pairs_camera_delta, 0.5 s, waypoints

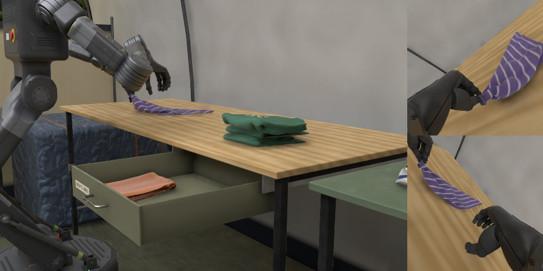R -198 -189 1913, 9 95 30, 54 -30 79, 50, tips 15 14 124, 21 79 125, 4 80 125, -13 80 121, -28 82 109. L -350 -203 2241, 18 94 29, -80 31 -51, 0, tips 15 -40 124, 22 -52 126, 4 -44 124, -13 -47 122, -28 -49 109. Base. Camera 1062, 0 -98 -18

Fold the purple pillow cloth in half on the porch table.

R: position x=-12 y=-2 z=+17 rotation rx=-0.4 ry=+1.6 rz=+0.6 grip=-1 thumb thumb_x=+0 thumb_y=+0 thumb_z=+0 index index_x=+0 index_y=+0 index_z=+0 middle middle_x=+0 middle_y=-1 middle_z=+0 ring ring_x=+0 ring_y=+0 ring_z=+0 little little_x=+0 little_y=+0 little_z=+0 | L: position x=-25 y=+15 z=+15 rotation rx=-1.4 ry=+1.5 rz=+2.0 thumb thumb_x=+7 thumb_y=-42 thumb_z=-27 index index_x=-4 index_y=+28 index_z=-14 middle middle_x=+2 middle_y=+10 middle_z=-6 ring ring_x=+0 ring_y=+0 ring_z=+0 little little_x=+0 little_y=+0 little_z=+0 | base forward=+0 left=+0 turn_left=+0.0
